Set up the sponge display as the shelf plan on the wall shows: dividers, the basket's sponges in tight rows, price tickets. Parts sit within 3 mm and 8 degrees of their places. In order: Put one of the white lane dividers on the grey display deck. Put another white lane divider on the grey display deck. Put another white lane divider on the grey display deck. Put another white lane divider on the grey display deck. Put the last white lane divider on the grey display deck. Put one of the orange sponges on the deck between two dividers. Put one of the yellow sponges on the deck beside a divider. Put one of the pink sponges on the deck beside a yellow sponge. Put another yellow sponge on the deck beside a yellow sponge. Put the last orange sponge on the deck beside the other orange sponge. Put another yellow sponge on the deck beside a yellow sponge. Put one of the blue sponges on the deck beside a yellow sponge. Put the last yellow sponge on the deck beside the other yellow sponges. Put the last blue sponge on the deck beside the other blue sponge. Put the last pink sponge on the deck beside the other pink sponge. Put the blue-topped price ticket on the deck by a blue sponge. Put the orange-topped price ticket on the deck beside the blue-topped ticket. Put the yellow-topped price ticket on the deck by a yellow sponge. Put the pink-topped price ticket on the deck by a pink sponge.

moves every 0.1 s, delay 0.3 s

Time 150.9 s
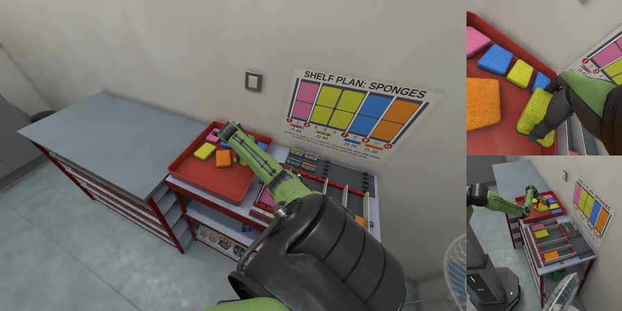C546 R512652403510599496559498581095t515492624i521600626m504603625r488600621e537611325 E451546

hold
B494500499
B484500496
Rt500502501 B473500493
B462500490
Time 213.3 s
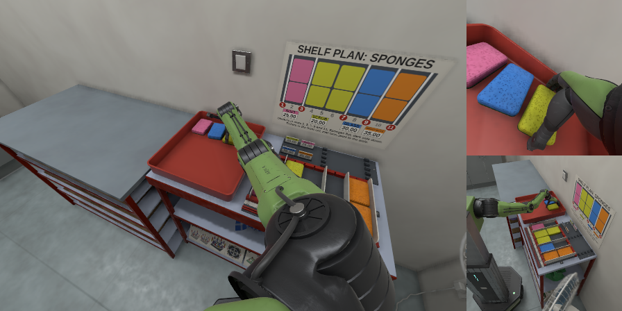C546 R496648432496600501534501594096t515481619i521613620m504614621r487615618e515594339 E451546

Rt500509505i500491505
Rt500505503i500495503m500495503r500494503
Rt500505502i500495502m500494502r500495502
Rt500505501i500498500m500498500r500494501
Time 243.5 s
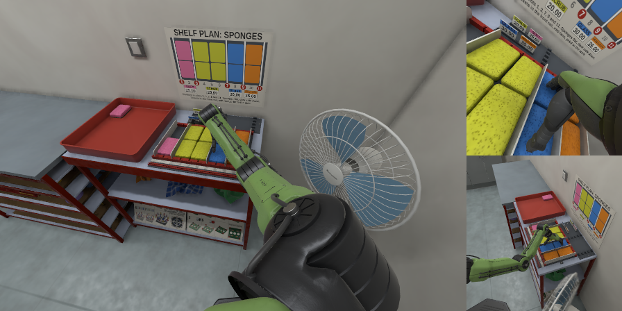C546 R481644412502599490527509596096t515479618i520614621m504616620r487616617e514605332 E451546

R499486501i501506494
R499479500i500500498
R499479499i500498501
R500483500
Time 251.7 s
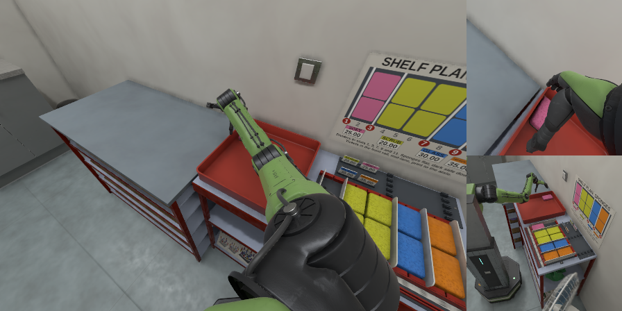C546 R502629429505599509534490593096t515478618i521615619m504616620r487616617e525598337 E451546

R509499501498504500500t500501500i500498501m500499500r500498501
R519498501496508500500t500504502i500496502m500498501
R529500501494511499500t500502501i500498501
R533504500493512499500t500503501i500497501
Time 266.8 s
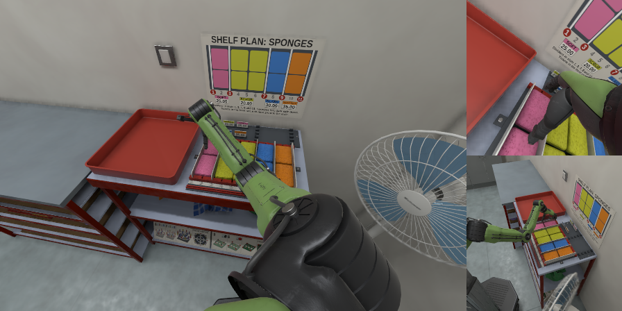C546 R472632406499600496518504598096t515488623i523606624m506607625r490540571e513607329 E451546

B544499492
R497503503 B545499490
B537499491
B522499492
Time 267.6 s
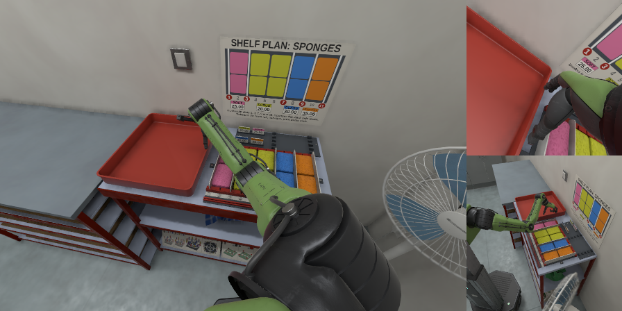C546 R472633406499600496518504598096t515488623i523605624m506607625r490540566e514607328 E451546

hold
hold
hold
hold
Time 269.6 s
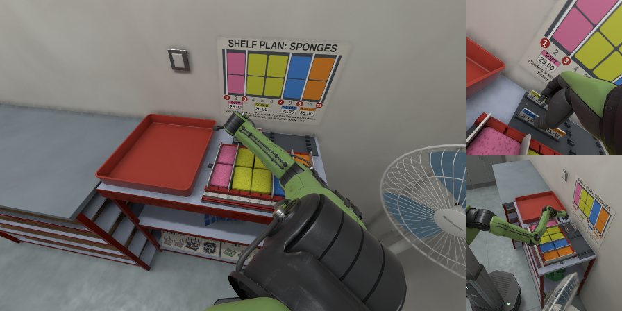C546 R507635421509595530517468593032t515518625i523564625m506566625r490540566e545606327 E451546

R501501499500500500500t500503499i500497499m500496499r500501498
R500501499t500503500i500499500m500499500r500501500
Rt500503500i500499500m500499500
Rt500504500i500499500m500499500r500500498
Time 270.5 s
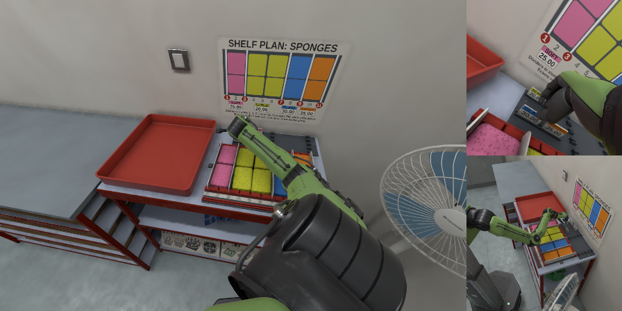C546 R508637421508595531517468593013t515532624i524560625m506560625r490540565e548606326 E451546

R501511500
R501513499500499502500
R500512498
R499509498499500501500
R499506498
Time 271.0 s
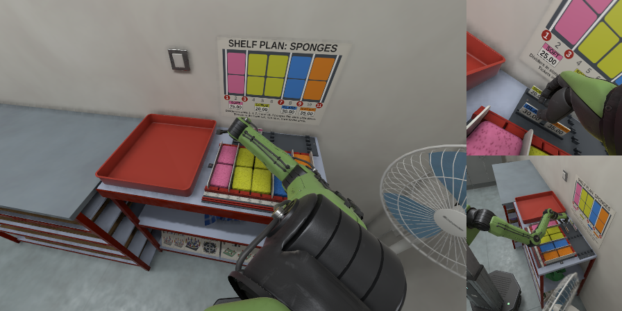C546 R508640421507595531517469593013t515532624i524561625m506560625r490540566e548607325 E451546

R499504498
hold
hold
Rt500504500i500497500m500496500
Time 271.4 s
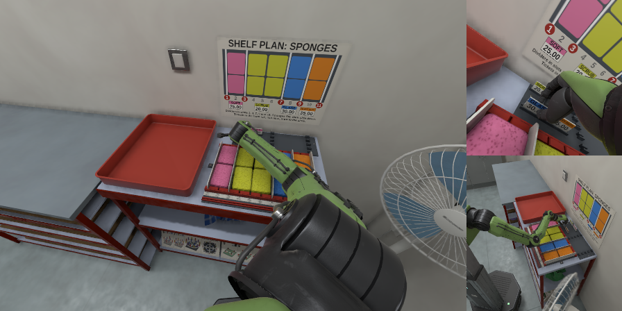C546 R508644421506595530517470594013t515532624i524561625m506560625r490540566e547608324 E451546

Ri500496500
Rt500505500i500496500m500495500
Rt500504500i500496500m500495500
Rt500504500i500496500m500495500
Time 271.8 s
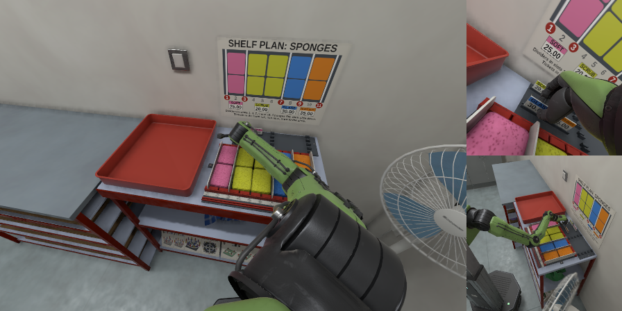C546 R508644420506595530517470594012t515533624i524560625m506560625r490540566e548608324 E451546

Rt499504500i500495500m500495500
Rt499500500m500499500
Rt500506498i499499499m500497498r500500499
Rt501512496i499497498m500495497r500500497
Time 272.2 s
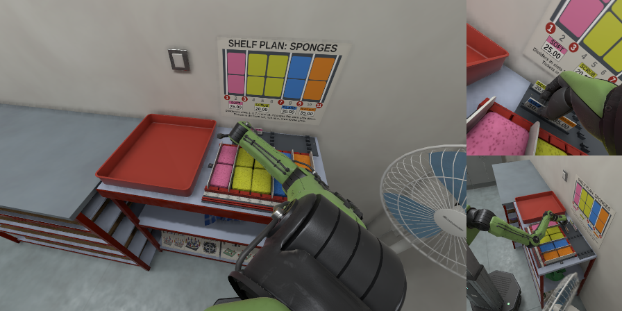C546 R508644420506595530517470594001t516538625i524555625m506554626r490540566e548608324 E451546

Rt502515494i499495497m500493496
Ri499495498r500500497
R500497500t501514495i498494498m499492496r500500497
R500493499
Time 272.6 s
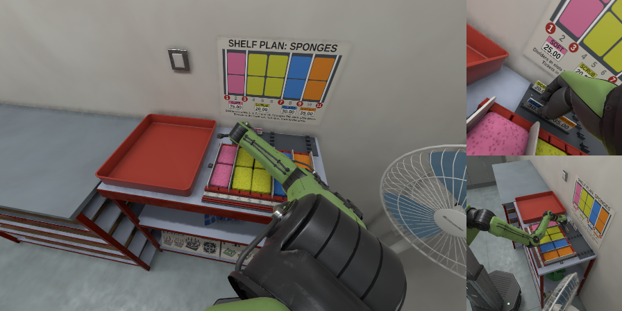C546 R508644420506595530517470594000t515539624i523554625m506553626r490540565e548608324 E451546

R499486498501500499500r500500497
R499481496502500499500
R499475494503501499500t502514495r500501497
R499472492504501499500
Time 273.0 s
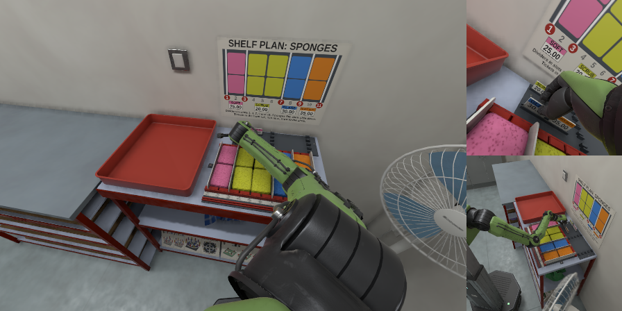C546 R508643420506595530517469594000t515540624i523553625m507553625r490540561e548608324 E451546

R498475492
R498482494502500499500r500501498
R498491497501500500500
R500497499
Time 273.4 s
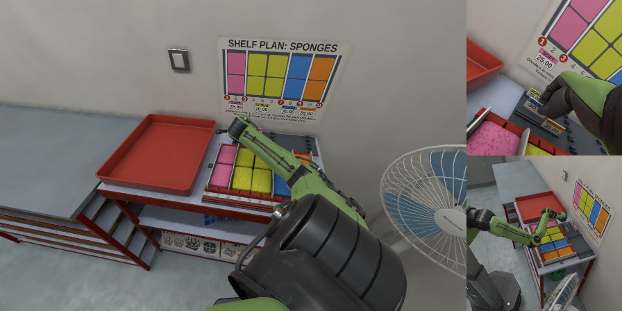C546 R508635419507594533517466592000t515540624i523554625m507552625r490541558e551605325 E451546

hold
hold
hold
B494500500
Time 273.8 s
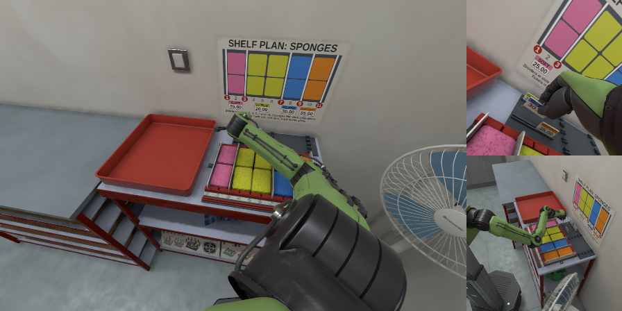C546 R508629417508593536518463591000t516540624i523554625m507552625r490542556e553604325 E451546

B484500499
B473500499
B462500498
B452500498
B444500498
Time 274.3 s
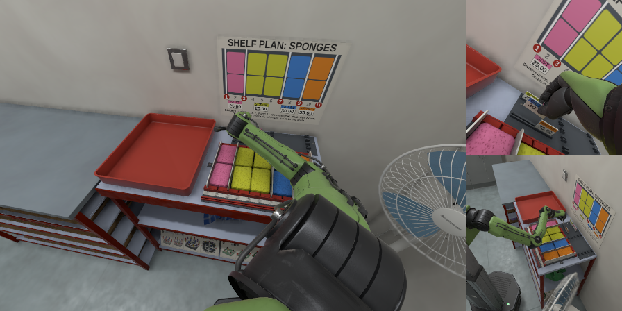C546 R508629416508593536517463591000t516540624i523554625m507552625r490542556e555603324 E451546

B439500497
B434500496
B432500496
B431500496
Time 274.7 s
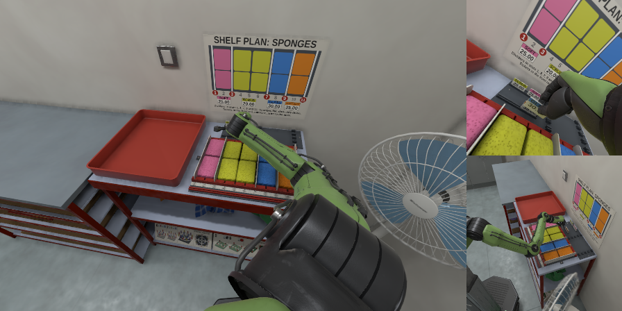C546 R508629417508593536517463591000t516540624i523554625m507552625r490542556e553604325 E451546

R500499500 B433500496
B436500496
B442500497
B449500497
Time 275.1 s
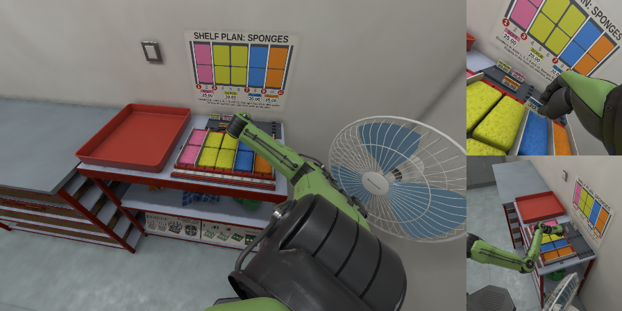C546 R507629417508593536517463591000t516540624i523554625m507552625r490542556e553604325 E451546

B458500497
B468500498
B480500499
B491500500
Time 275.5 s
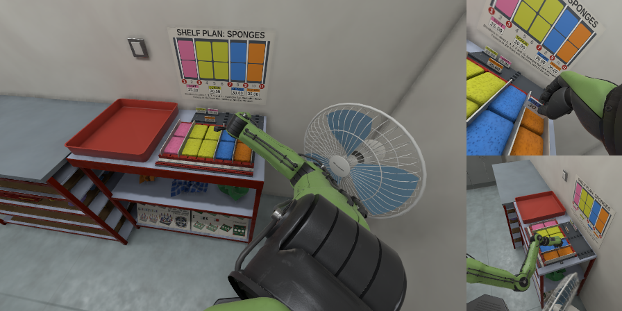C546 R507628417508593536517463591000t516540624i523554625m507552625r490542556e552604326 E451546

hold
hold
hold
hold
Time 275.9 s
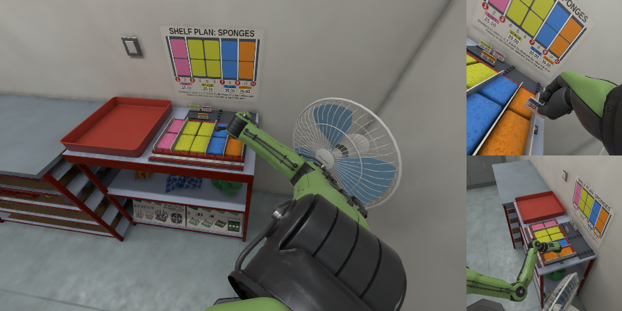C546 R507628417508593536517463591000t516540624i523554625m507552625r490542556e552604326 E451546

R495497495
R487496490498499500500
R477495481496499501500
R469494474494498501500
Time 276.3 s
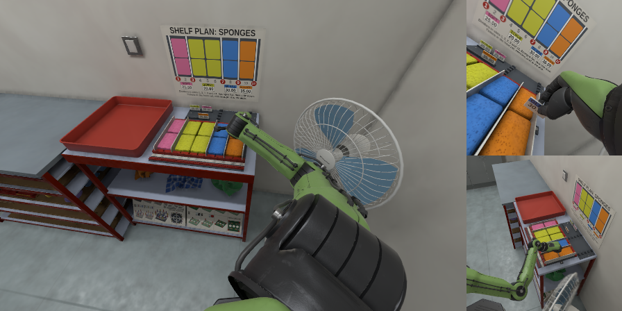C546 R507628417508593536517463591000t516540624i523554625m507552625r490542556e553604325 E451546

R466495468493497501500
R465497465491497501500
R466500464490497501500t500514495i500494498r500501500
R468502464490496501500
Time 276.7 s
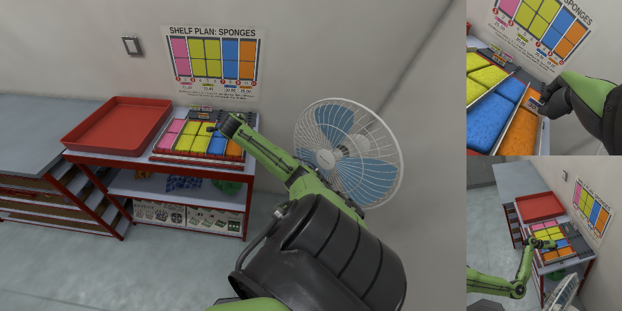C546 R499627409506595531516468593000t516540624i523554625m507552625r490542556e548607325 E451546

R471508466490496501500
R475514469490496501500
R483520477492497501500
R491522487495498501500
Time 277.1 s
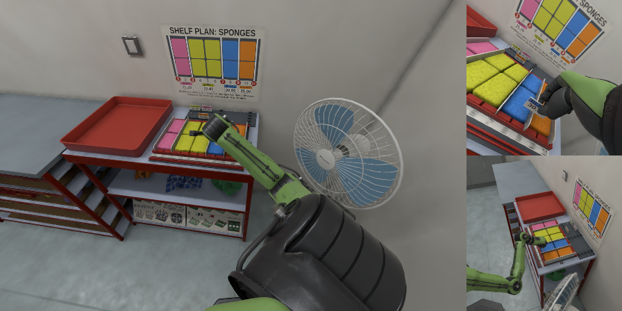C546 R487626396504598520512479597000t515540624i524554625m507552625r490543556e537613322 E451546

R496518495
R498511499499500501500
R499506500
R500504499
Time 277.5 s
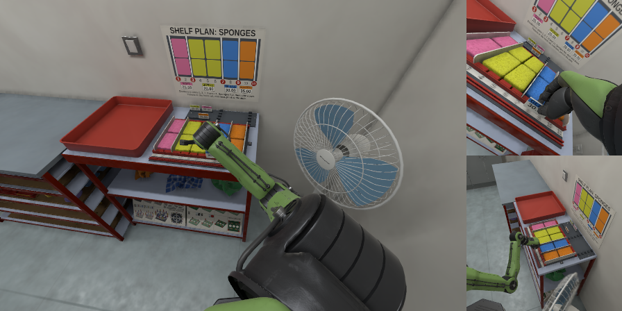C546 R478634384502600508507492599000t515540624i524553625m507552625r490543556e532619318 E451546

hold
hold
hold
R500502500500500501500
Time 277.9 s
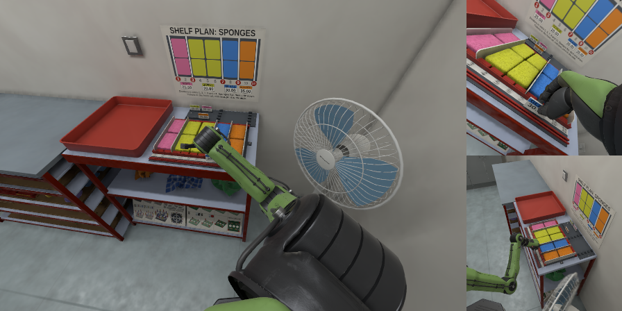C546 R478637384501600507507493599000t515540624i524553625m507552625r490543556e532620316 E451546

R500504500501501502500
R500507500t501514495i498495498
R500507499501500502500
R500507499501500502500
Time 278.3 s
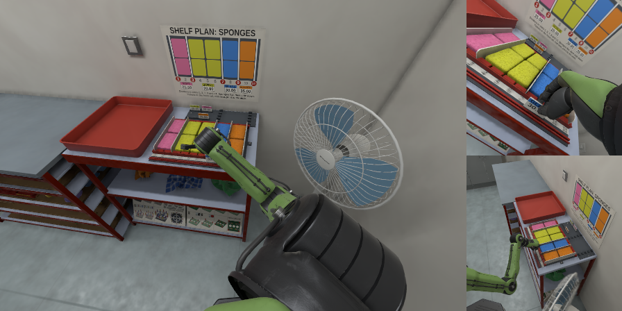C546 R478638384500600507508493599000t515540624i524553625m507552625r490543556e532620316 E451546

R501505499501501502500
R501504500
R500503500
R500504500
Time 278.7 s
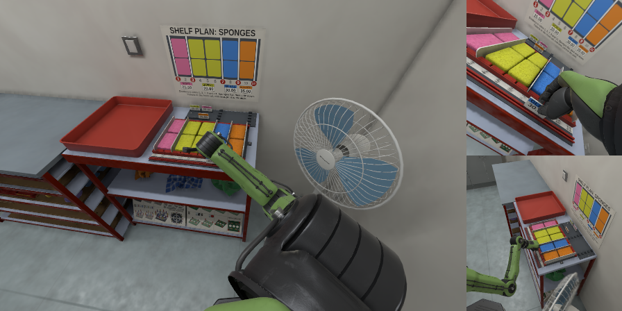C546 R478641384497600509509492599000t516540624i523554625m507552625r490543556e534621314 E451546

R500505500
R500504500
R499503500500500500500
hold
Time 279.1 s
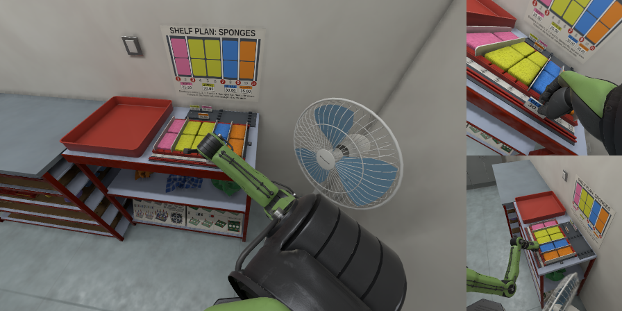C546 R478642384496600509509492599000t516540624i523554625m507552625r490543556e535621314 E451546

R499501500500500500500
R500500500
hold
hold
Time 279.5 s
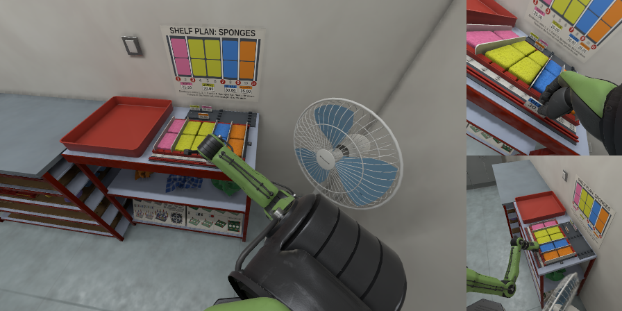C546 R478643384496600508509492599000t516540624i523554625m507552625r490543556e535621313 E451546

R500501499
R500502499t501510496i499496498m499495497
Rt500504499i500499499m500498499
R500501500t500499500i500501500m500501500
Rt500498500i500502500m500502500
Rt500497500i500503500m500503500
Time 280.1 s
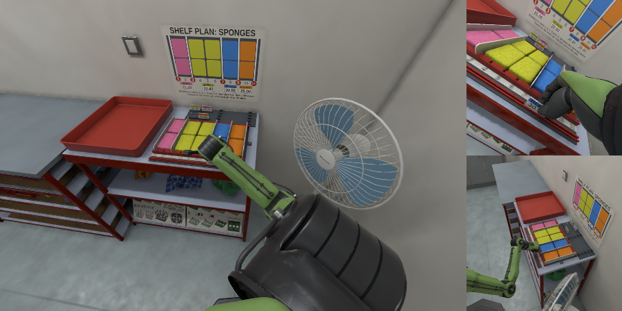C546 R478644384496600508509492599000t516540624i523554625m506553625r490543556e535622313 E451546

Rt500496500i500504500m500504500
Rt500495500i500505500m500506500r500498504
Rt500497500r500499505
Rr500499505
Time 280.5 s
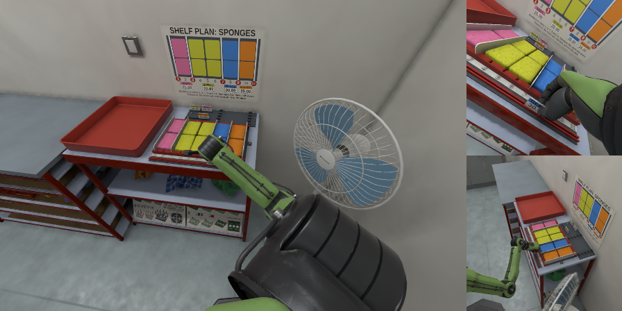C546 R478644384496600508509492599004t515537624i524557625m507555625r490543556e535622313 E451546

Rr500499506
R500498500
R500489500r500499504
R499479500501500499500
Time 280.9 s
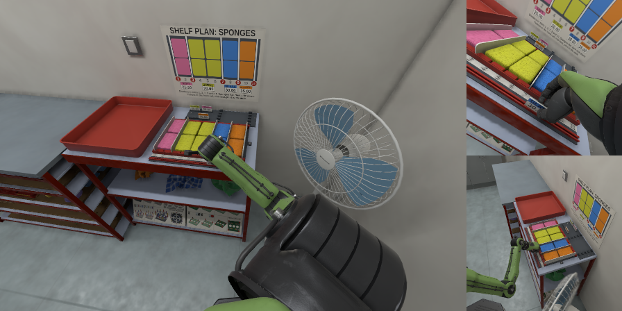C546 R478644384496600508509492599012t515533624i524561625m507561625r490542561e535622313 E451546

R499475499501500498500
R500477499
R500485500501500499500
R500493501
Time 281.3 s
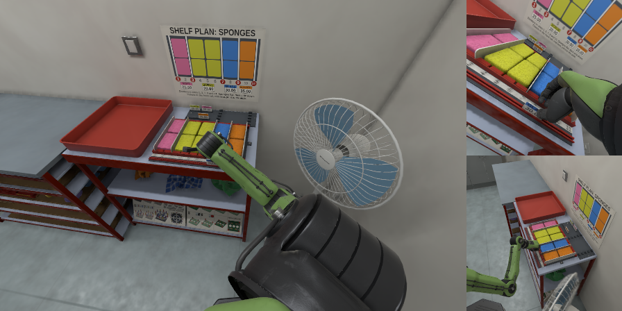C546 R478639384497600509509491599013t515533624i524561625m507561625r490540566e534621314 E451546

R500498500
hold
hold
B503500500
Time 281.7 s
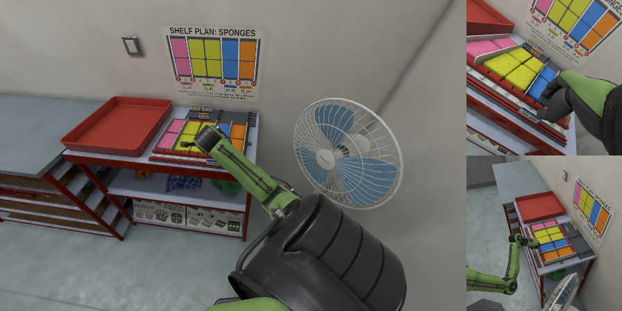C546 R478633384498599510509490599013t515533624i524561625m507561625r490540566e533619317 E451546

B512500499
B525500497
R498501502 B538500495
B549500494
B557500494
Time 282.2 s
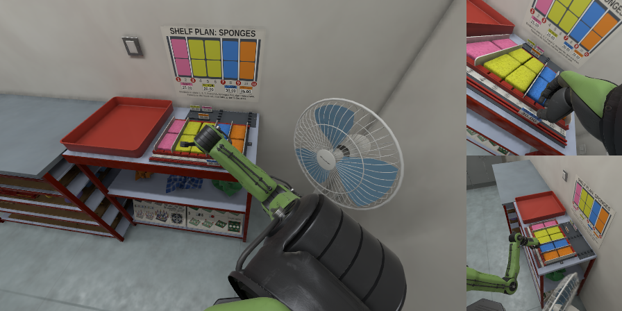C546 R477633384498599510509490599013t515533624i524561625m507561625r490540566e532619318 E451546

B562500493
B565499492
B565499492
B562500494
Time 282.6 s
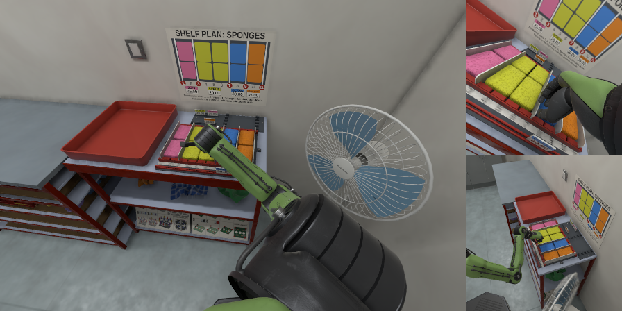C546 R478633384498599510509490599013t515533624i524561625m507561625r490540566e533619317 E451546

B556500495
B547500494
B536500495
B523500498
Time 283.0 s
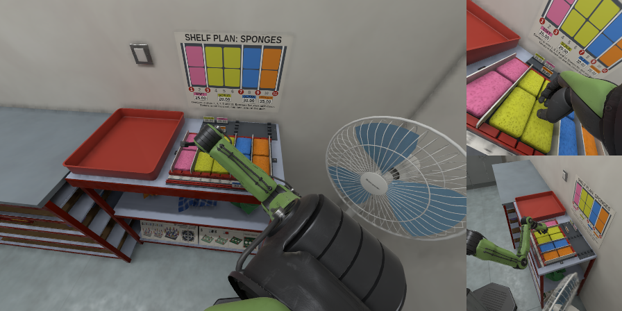C546 R478633384499599510509490599013t515533624i524561625m507561625r490540566e533619317 E451546

hold
hold
hold
R502498508501500499500 B501500500
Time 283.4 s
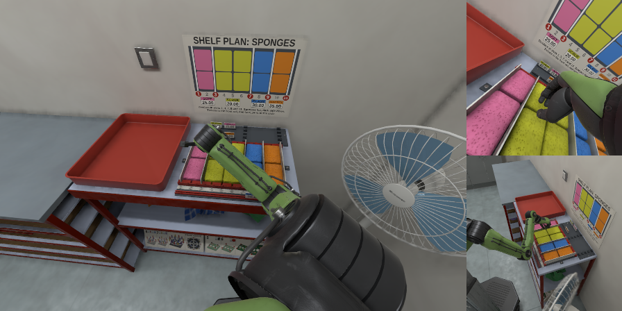C546 R478633383499599510509490599013t515533624i524561625m507561625r490540566e534619316 E451546

R503498520502500498500
R506496535503501498500
R511494544504501498500
R515495549504501497500
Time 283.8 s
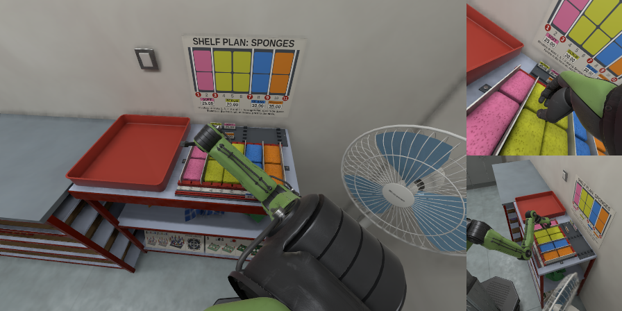C546 R478633385499599511509489599013t515533624i524561625m507561625r490540566e532619318 E451546

R518497551504501497500
R519499552504501497500
R522501550504500498500
R522506543504500499500
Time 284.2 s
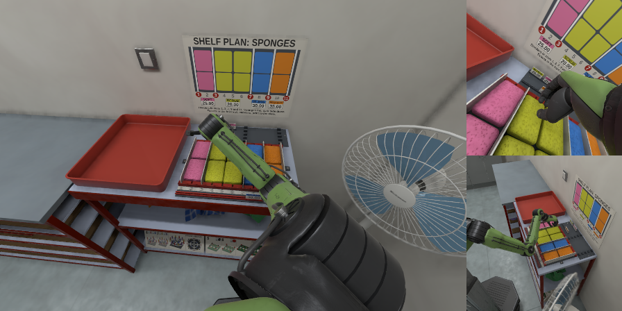C546 R482631402503599515510485598013t515533624i524561625m507561625r490540566e531613324 E451546

R520510535504500499500
R514511521
R507509509
R503505503501500500500
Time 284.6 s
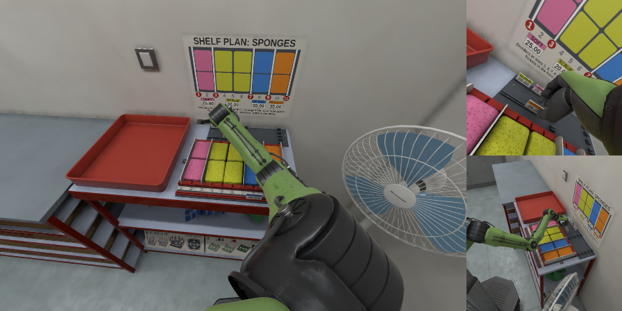C546 R489632420507598519510480598013t515533624i524561625m507561625r490540566e529606330 E451546

R501503501
hold
hold
hold
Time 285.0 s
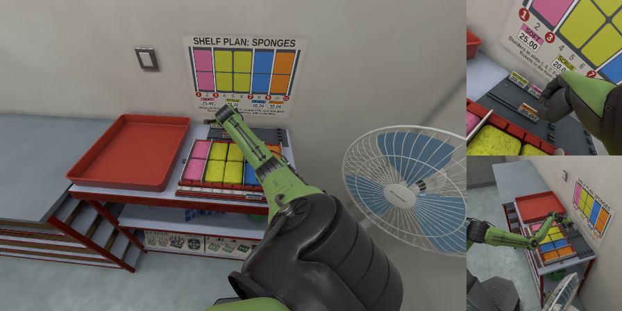C546 R494636428507597522510478597013t515533624i524561625m507561625r490540566e528605332 E451546

R500504500500500501500
R499509500
R499513500
R499514500500499501500
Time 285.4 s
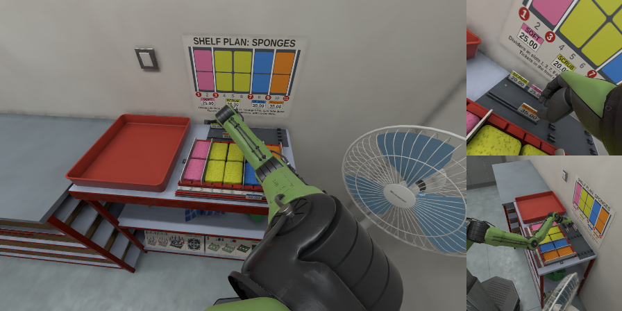C546 R494636429506597522510478597013t515533624i524561625m507561625r490540566e528605331 E451546

R499513499500500501500
R499510498500500501500
R500506498
R500504499
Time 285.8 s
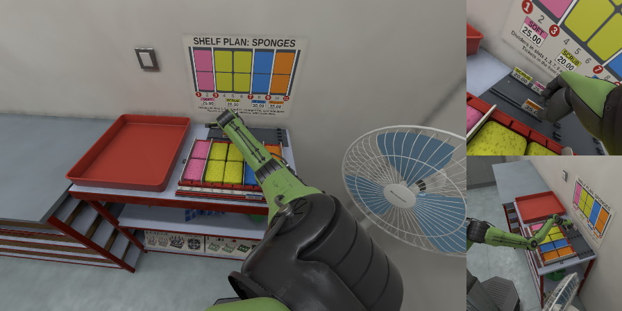C546 R494642429505598521509478597013t515533624i524561625m507561625r490540566e528606331 E451546

hold
hold
R500500499500500500500
Rt500505500i500496500m500495500
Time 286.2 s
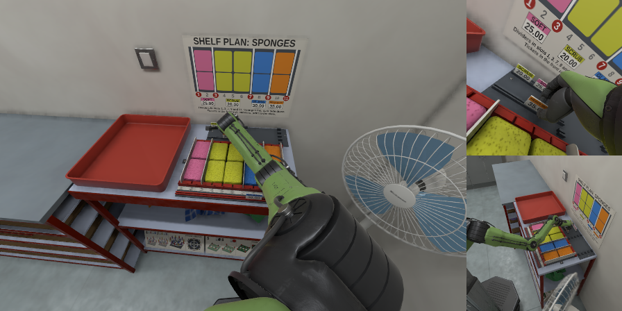C546 R494644428504598521509478597013t515533624i524561625m507561625r490540566e528607330 E451546

R500500500
Rt500505500i500496500m500495500
Rt499505500i500496500m500495500
Ri500496500m500495500
